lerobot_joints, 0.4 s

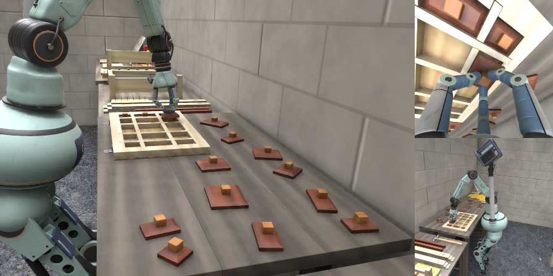R joints -32 28 118 -29 26 59, 376 210 64, 13 -9 -99, 99 -1 13, 15, tips 0 -13 143, 14 7 144, -15 7 144. Torso joints 270. Base. Camera 129 -1072 388, 29 90 -32, 96 -29 4
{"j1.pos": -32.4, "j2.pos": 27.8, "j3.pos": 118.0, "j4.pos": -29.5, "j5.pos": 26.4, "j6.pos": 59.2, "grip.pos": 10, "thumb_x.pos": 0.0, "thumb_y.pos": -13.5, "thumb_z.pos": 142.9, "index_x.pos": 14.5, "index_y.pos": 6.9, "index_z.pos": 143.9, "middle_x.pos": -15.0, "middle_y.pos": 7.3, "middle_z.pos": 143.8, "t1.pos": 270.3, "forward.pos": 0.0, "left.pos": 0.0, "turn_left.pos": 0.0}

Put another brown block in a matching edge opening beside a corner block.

{"j1.pos": -32.4, "j2.pos": 28.5, "j3.pos": 118.4, "j4.pos": -31.9, "j5.pos": 24.8, "j6.pos": 61.3, "grip.pos": 0, "thumb_x.pos": 0.0, "thumb_y.pos": -1.4, "thumb_z.pos": 136.8, "index_x.pos": -12.0, "index_y.pos": -2.4, "index_z.pos": 126.4, "middle_x.pos": 11.4, "middle_y.pos": -2.1, "middle_z.pos": 127.3, "t1.pos": 270.3, "forward.pos": -0.2, "left.pos": -0.2, "turn_left.pos": 0.0}
